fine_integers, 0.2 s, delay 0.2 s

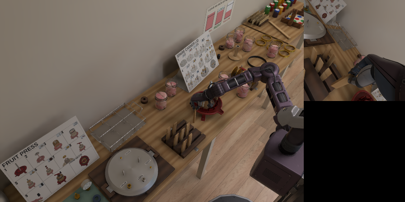R 540 -135 225, -1 0 -100, 97 23 -1, 3, tips 12 29 105, 20 43 106, 6 46 106, -8 34 52, -18 34 47. Base. Camera 105 755 1331, 44 -51 -74, -76 -65 0
53979,-13549,22491,-19457,-24568,73,333,1183,2888,10495,2027,4341,10598,583,4621,10584,-803,3390,5181,-1815,3370,4651,0,0,0

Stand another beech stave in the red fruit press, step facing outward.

60788,-21088,27043,-14345,-27969,85,0,1335,3576,10318,1916,3939,10491,473,4382,10501,-803,3434,5139,-1799,3372,4641,8,-15,0
